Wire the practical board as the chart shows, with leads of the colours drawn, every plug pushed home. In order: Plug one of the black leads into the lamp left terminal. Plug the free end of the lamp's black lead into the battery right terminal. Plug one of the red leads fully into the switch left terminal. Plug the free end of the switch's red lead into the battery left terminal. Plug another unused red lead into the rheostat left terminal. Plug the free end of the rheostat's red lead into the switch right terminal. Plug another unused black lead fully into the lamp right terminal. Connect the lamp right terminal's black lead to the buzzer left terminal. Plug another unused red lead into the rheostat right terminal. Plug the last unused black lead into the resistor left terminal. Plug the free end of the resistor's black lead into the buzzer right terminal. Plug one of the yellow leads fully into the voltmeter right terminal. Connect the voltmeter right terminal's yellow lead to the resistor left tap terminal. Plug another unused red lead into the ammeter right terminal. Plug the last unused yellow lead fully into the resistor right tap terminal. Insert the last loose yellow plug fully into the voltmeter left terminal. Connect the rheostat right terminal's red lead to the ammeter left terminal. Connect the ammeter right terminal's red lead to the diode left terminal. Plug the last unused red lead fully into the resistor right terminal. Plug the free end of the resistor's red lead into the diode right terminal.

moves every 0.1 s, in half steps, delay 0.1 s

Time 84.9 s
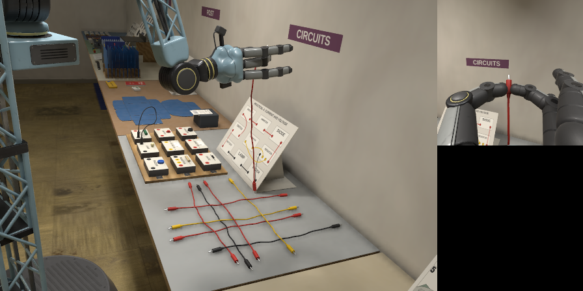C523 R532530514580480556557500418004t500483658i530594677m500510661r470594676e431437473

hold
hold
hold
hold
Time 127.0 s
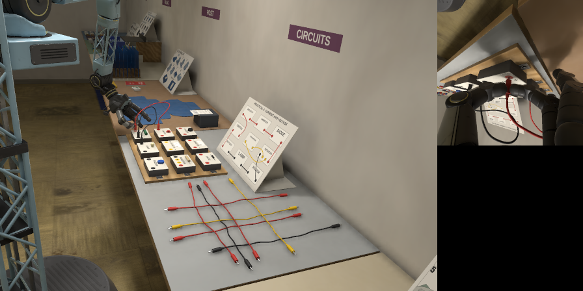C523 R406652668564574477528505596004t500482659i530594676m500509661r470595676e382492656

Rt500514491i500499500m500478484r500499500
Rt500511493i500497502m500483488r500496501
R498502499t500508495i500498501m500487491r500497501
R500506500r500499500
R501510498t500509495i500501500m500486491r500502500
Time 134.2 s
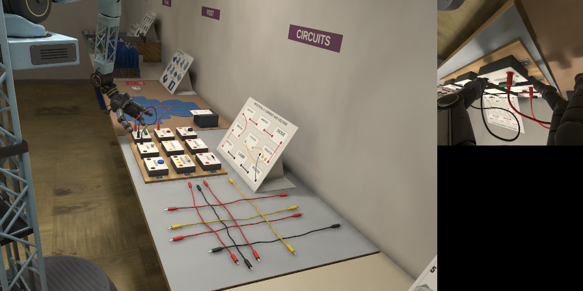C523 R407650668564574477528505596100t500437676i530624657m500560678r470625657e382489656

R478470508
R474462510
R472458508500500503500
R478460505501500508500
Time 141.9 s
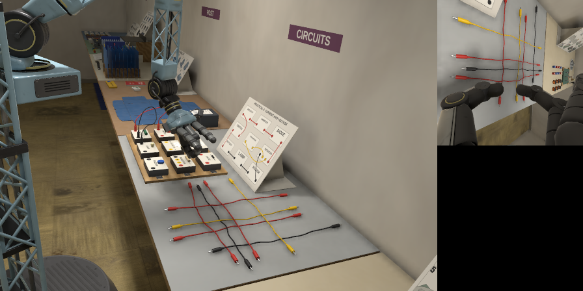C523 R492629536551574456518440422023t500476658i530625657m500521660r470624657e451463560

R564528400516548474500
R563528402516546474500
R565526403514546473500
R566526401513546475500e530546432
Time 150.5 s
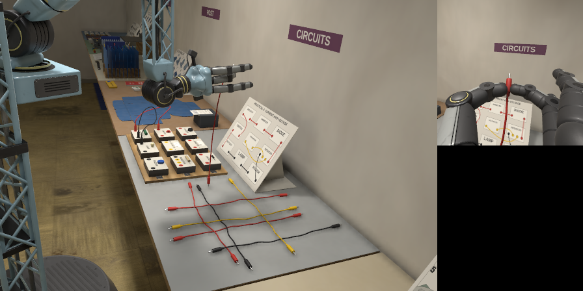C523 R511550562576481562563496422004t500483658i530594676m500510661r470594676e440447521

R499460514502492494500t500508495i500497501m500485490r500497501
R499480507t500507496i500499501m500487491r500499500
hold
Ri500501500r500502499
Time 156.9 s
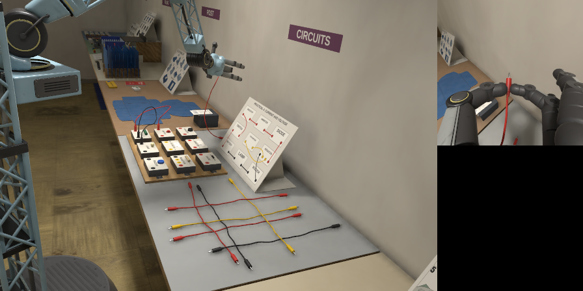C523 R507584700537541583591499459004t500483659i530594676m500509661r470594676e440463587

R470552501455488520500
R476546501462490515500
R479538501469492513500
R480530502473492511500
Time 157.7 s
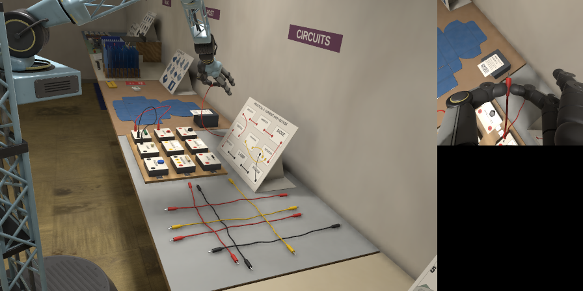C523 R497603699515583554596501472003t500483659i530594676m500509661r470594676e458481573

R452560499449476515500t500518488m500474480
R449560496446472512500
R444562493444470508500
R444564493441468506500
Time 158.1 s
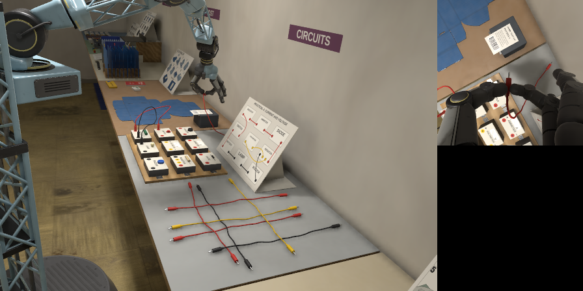C523 R487615698499597523599504489003t500483659i530594676m500509661r470594676e456493589

R441564493441466503500
R440564492439466499500
R439564489440466494500e426584628
R438562487441466490500e419590620
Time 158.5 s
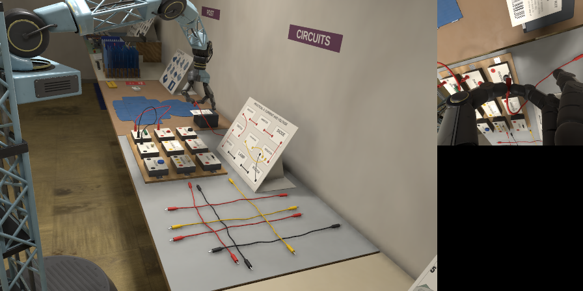C523 R475628695496598480599506510003t500483659i530594676m500509661r470594676e445509614

R439562483443466487500
R442560483449468486500
R453552485459474487500
R466546488469480487500
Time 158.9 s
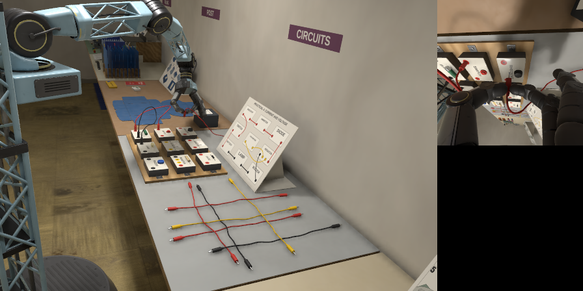C523 R463641691511584447595507530004t500483659i530594676m500509661r470594676e429525633

R481534492482488490500t500518489m500474481
R488524498491494495500
R497512500t500516490i500499501m500477484r500499500
R500506500t500513493i500496502m500482489r500496502
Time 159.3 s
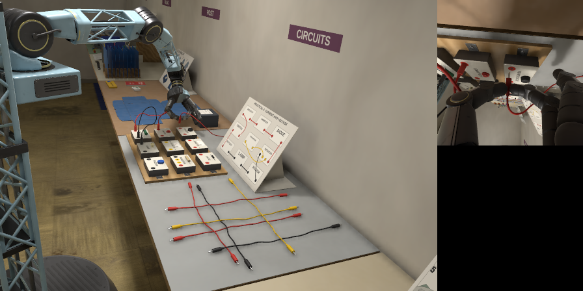C523 R460647689519576438593506536003t500483659i530594676m500509661r470594676e423532638

Rt500510494i500497501m500485491r500497501
Ri500499500r500499500
Ri500502499r500501499
R501502498494498495500
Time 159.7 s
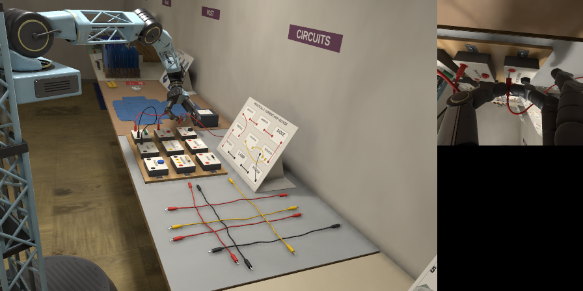C523 R460647689519576438593506536003t500483660i530592677m500509662r470591677e423532638

R503504500485498490500
R504508501477498487500t500511493i500501500m500484490r500502500
R504508501476498488500t500513492i500501500m500481488
R501506498484498492500t500515491m500479486r500501500
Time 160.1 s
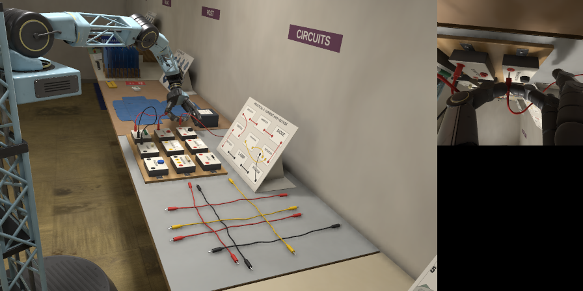C523 R461648689524567430593504537003t500483660i530594676m500509662r470594676e414544643

R501506498t500516490m500476484
R501504498497500497500
Rt500513492i500497501m500481488r500498501
Rt500511494i500498501m500485491
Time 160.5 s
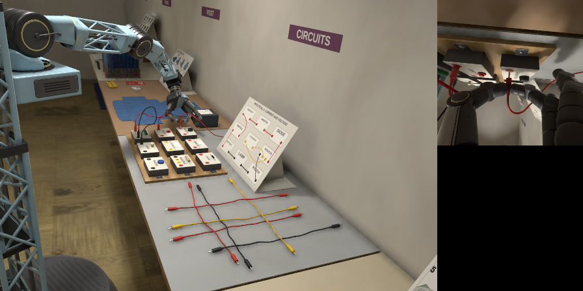C523 R461649689526563427593504536003t500483660i530594676m500509662r470594677e412549644

Ri500499500r500499500
Ri500501500
R500504500
R500510500
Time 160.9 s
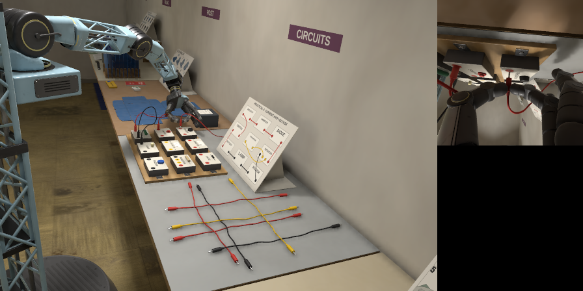C523 R461649689526563427593504536003t500483660i530593677m500510662r470593677e412549644

R500512500
R500510500i500500499m500484490r500501499
R498508499t500512493i500501499m500482489r500502499
Rt500514491m500479486
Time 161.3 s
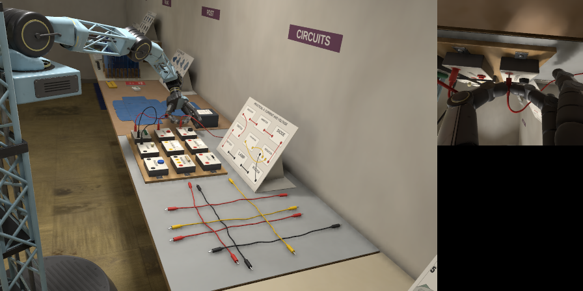C523 R461651689526563427593504536003t500483660i530593677m500510662r470593676e411551644

Rt500515490m500477484
R500502500t500517489m500475482
Rt500518488m500473480
Rt500519487m500472479
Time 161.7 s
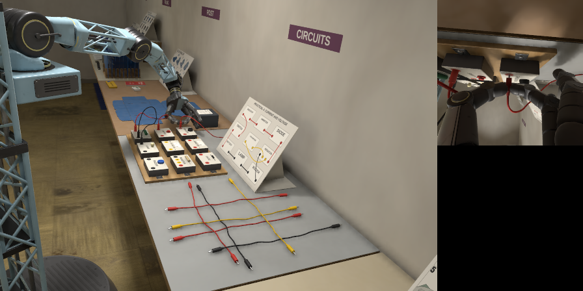C523 R461651689526563427593504536003t500483660i530594676m500510662r470595676e411552644

R500502500
R500504500
R500510500
R500514497
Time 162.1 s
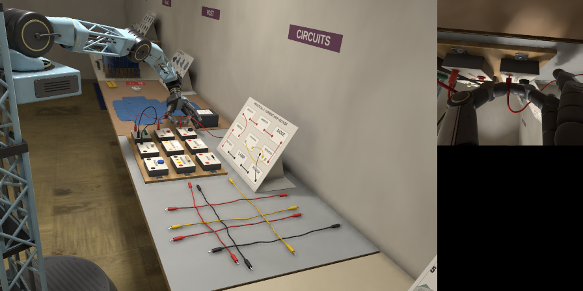C523 R461651689526563427593504536003t500483660i530594676m500510662r470595676e410553644

R500518497
R501520496
R501522496
R501522496
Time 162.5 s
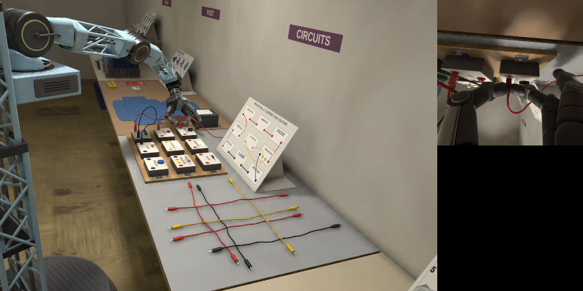C523 R461653689526563427593504536004t500483660i530594676m500510662r470595676e410554644

hold
hold
hold
hold
hold
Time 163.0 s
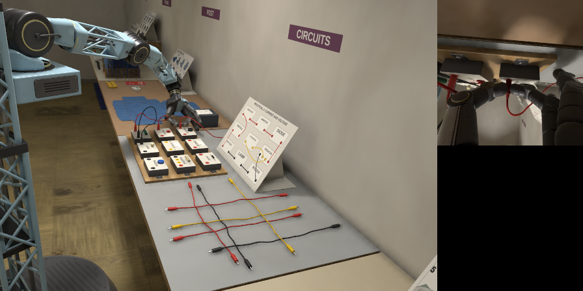C523 R461654689526563427593504536003t500483660i530594676m500509661r470595676e409555644

hold
hold
R501506496
R501504496t500513494i500505498m500480489r500505498
Rt500489510i500517491m500509509r500515492
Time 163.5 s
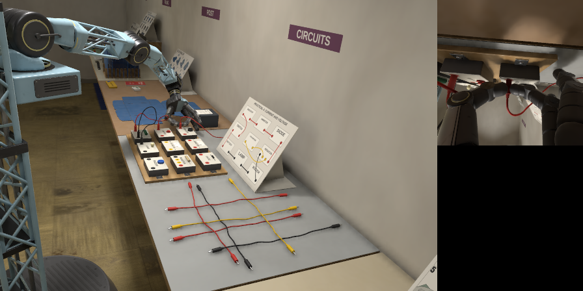C523 R461654689526563427593504536003t500483660i530595676m500509661r470596676e409555644

Rt500466515i500519489m500539516r500524485
Rt500460515i500520487m500552515r500520487
Rt500458508i500515489m500542507r500514490
Rt500476502i500511491m500541503r500508494
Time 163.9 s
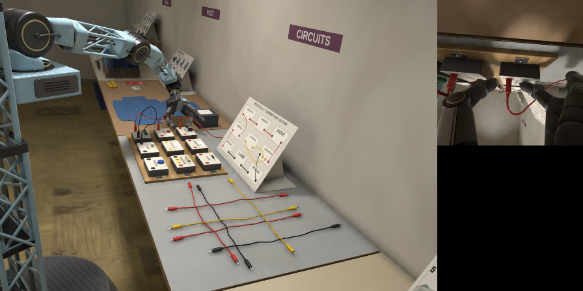C523 R461653689527563427593503536069t500448676i530619662m500541676r470619661e410554644

R503510500t500489500m500537501r500506496
R503504500m500535500
R503496500m500529498
R500476503m500497500
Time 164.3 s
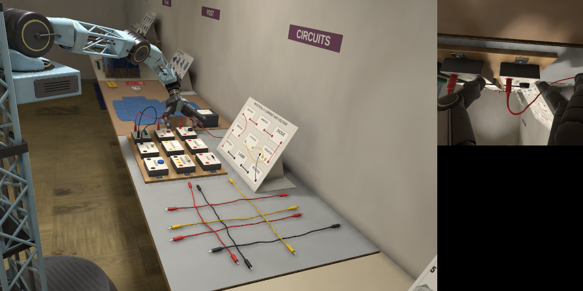C523 R461653689527562427593503536119t500437676i530624657m500578677r470624657e410554644

R496458507m500484502e511468499
R494452513m500482502
R493452521
R487456528502500501500
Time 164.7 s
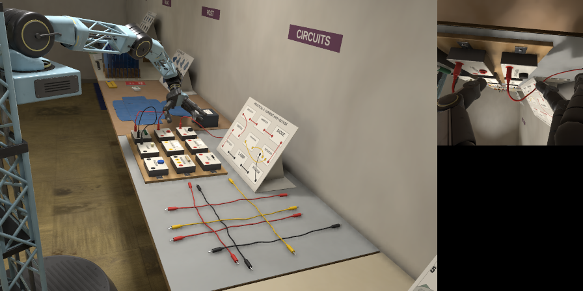C523 R460644691526563427593504537101t500438676i530624657m500562678r470624658e411547645

R483460530505500504500
R481468523511502506500
R480474512517502511500
R479476501524504515500
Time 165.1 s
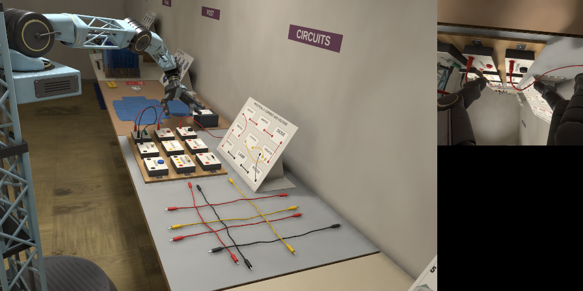C523 R456637697523569431593505536101t500437676i530624657m500561678r470624658e412538645

R476478491527504517500
R476478482532504518500e581390437
R473478480536504522500e585390422
R472476477539506525500
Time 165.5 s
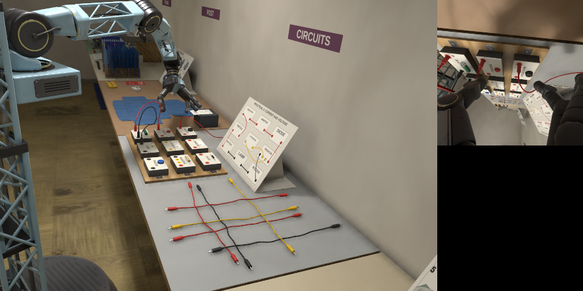C523 R451633694513584448593508537100t500438676i530624657m500561678r470624658e427515633

R472476477538508526500
R472478477536506525500
R472478477536506525500
R474470478535506524500e564448400
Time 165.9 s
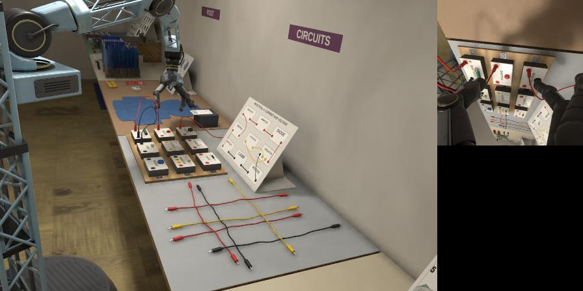C523 R444629690497596471592514537100t500438676i530624657m500561678r470624658e441498615

R475460480530506520500e555454405
R478448482521504515500
R480432486514502511500
R480420489
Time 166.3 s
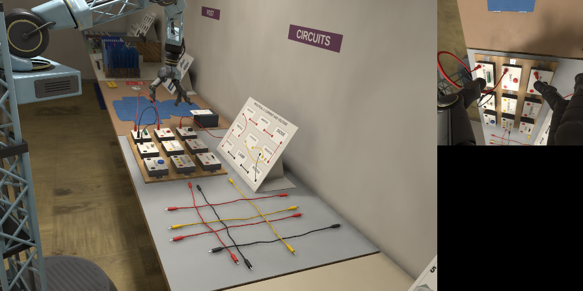C523 R439619687487598488591517538100t500438676i530624657m500561678r470624658e448487599

R482412490e495446462
R484414492500502503500
R486424491
R491442492499500502500
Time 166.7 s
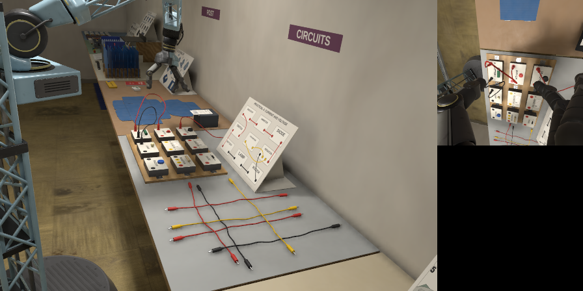C523 R436601685486598490591517537101t500437676i530624657m500561678r470624658e445475593

R493460496
R496480499
R498492499
hold
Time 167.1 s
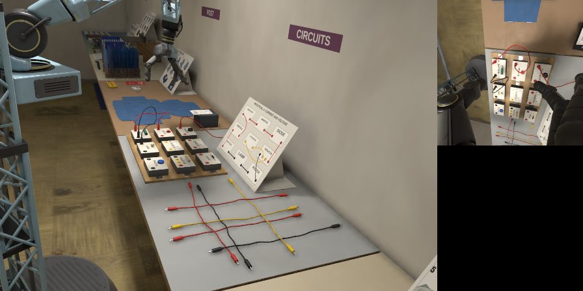C523 R435595684485598489591518537101t500437676i530624657m500561678r470624658e444472591

hold
hold
R512506502504504498500t500497500
R525512505511510496500t500501500m500497500
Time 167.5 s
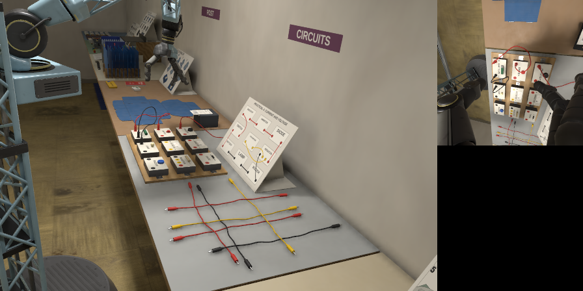C523 R435596685486598490591517537101t500437676i530624657m500561678r470624658e444472591

R543522504519518492500t500504500m500493500e515494469
R559532507529526490500t500509500m500490500e519492458
R576542511537534487500t500511500m500489500e517490454
R589550514541540488500t500509500m500488495
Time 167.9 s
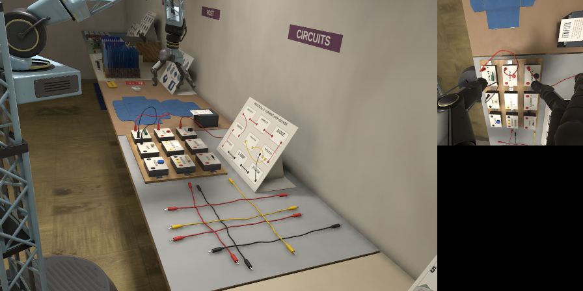C523 R447602687493599510597505522086t500443676i530624657m500552678r470624658e447470584

R595554516544542487500t500507500m500488490
R599556515543542489500t500506499m500489486
R588550516537538489500t500508494m500490486
R577544514530534491500t500510489m500491491
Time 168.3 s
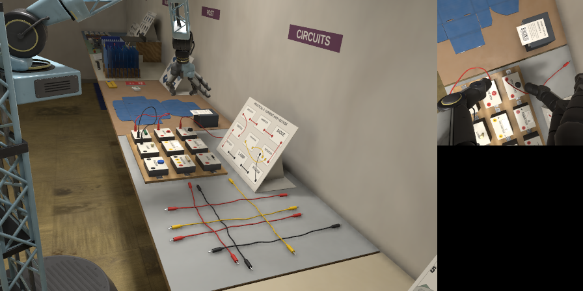C523 R467614691507592537600496493061t500452675i530624657m500536664r470624658e447470583

R569538513525530492500t500511485m500490496
R562534510520526491500t500510487m500494499
R552530509515522491500t500509492m500495500
R546524510512520492500t500506496m500495500
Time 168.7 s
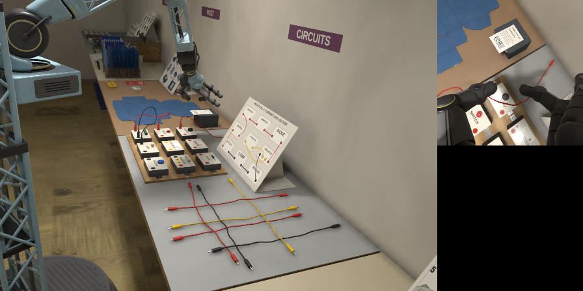C523 R480621693518586548596494474038t500465659i530624657m500527660r470624658e439470597

R549524510512520492500t500505499m500495500
R552526512512522492500t500505500e440522588
R559534513512526489500t500505501e442540592
R570540516513532487500t500503501
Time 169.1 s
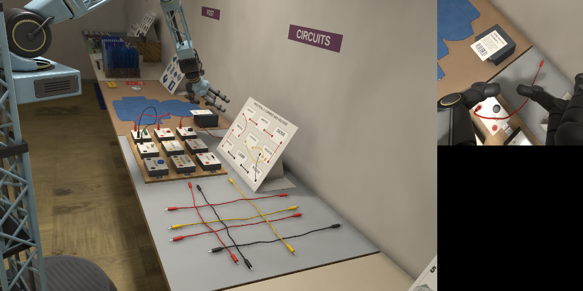C523 R491627695530580551591493459028t500471657i530624657m500522660r470624658e429475613

R577544517513534485500t500504499i500498502m500494497r500499500
R584546520512536482500t500501500i500501500m500500501r500501499
R587550520512540479500m500499500
R579548521511538478500t500505498i500496503m500494497r500501499
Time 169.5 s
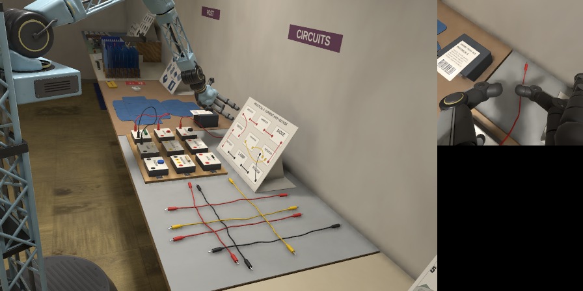C523 R509637699550572548577489437024t500474658i530625657m500520660r470622660e418492633

R569544520509532479500t500502500i500499500m500502500r500504496
R563544518509530479500i500501499m500503501
R558556514508528481500i500503498e432640563
R544568516507522482500t500500501e452638543
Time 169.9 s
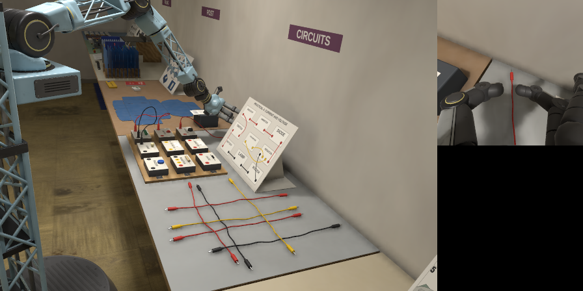C523 R523647703567562540560486421022t500476657i530625656m500521660r470621660e407517647

R526566509506514487500e472614524
R513558503504508493500
R504538501
R500524500500502497500
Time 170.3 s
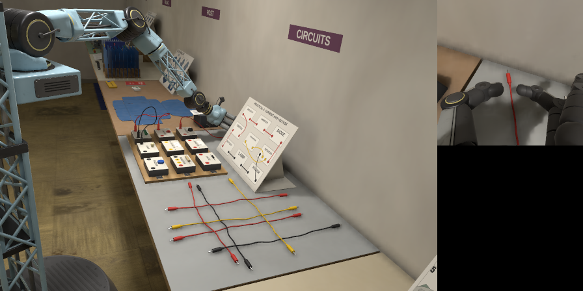C523 R528658704573558537554485417023t500476658i530625657m500522660r470621660e404534649

R498510499
hold
hold
hold
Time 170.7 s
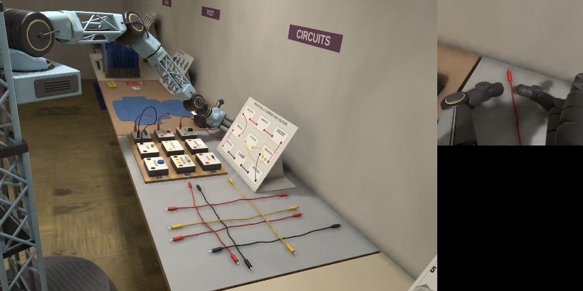C523 R527660704573557536553484417023t500476658i530625657m500522660r470621660e403536650

R509504505
R518510510
R530518517500502500500
R536520522
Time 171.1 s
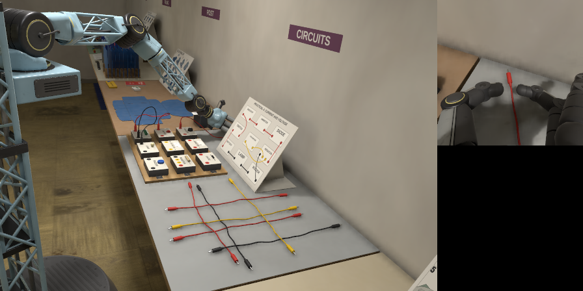C523 R531662706574557536553484417023t500476658i530625657m500522660r470621660e404541649

R533524520500502500500
R524526512
R511522506
R503514503
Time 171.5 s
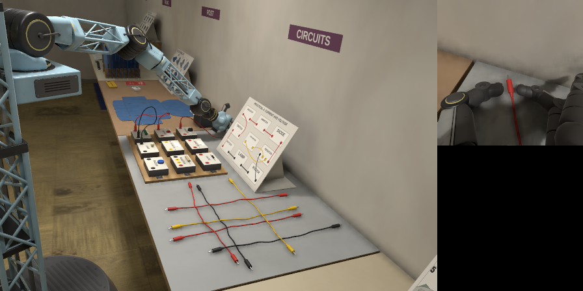C523 R536666709574557535552485416022t500477657i530625657m500522660r470621660e407551647

R501514498r500499500
Rt500498501
hold
hold
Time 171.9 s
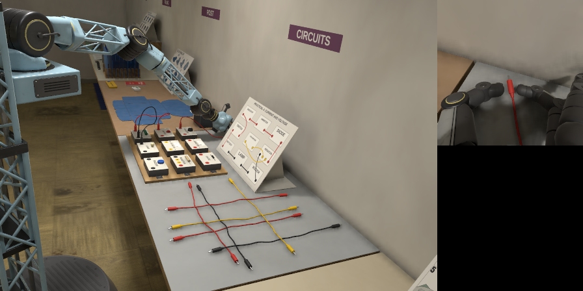C523 R536666709574557535552485416022t500477657i530625657m500522660r470620661e407551646

Rt500501501m500499500r500505495
Rt500505500m500495500r500505496
hold
Rt500504501m500495500
Rt500503501m500495500
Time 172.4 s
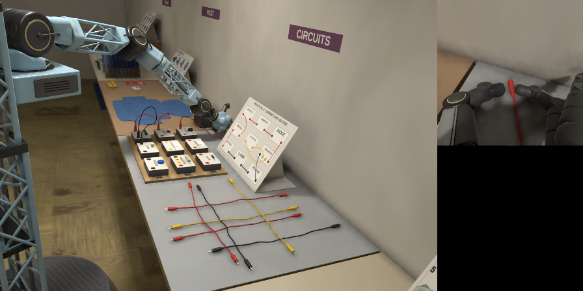C523 R536666710573557536553485416015t500480657i530625657m500518660r470623658e407551646

Rt500503501m500501500
Rt500504500m500502500
R502512494t500504500
Rt500505500
